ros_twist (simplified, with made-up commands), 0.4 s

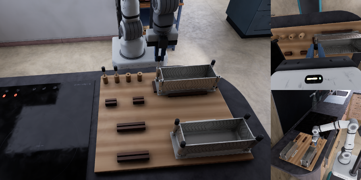R 422 94 158, 1 -1 -100, 0 100 -1, 13. Base. Camera 990 -39 626, -65 3 -76, 8 100 -2

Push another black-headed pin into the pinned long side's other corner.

twist: {linear: {x: -0.002, y: 0.001, z: -0.070}, angular: {x: 0.00, y: 0.00, z: 0.00}}
gripper: {position: 0.000}
cmd_vel: {linear: {x: 0.000, y: 0.000}, angular: {z: 0.000}}
